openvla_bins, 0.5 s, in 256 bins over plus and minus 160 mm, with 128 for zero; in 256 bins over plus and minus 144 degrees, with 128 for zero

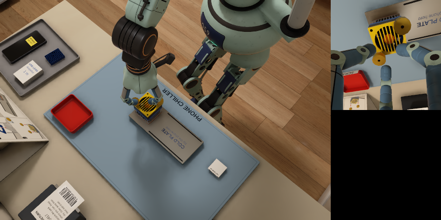R -64 -38 867, 0 46 89, 3 89 -46, 34, tips 0 -25 147, 22 13 147, -22 13 147. Base. Camera 888, -1 -46 -89

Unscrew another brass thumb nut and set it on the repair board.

144 128 128 128 152 175 61 128 128 128 128 128 128 128 128 128 128 128 128
